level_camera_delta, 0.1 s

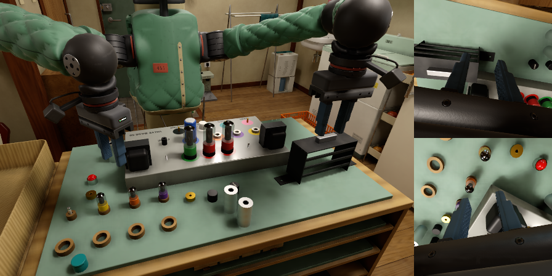R -203 321 456, 0 100 0, -83 0 55, 36. L 263 260 476, 0 100 0, -97 0 -25, 36. Base. Camera 470, 0 51 86, 100 0 0

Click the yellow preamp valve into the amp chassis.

R472527478500500500500 L500500500500500500500 B500500500
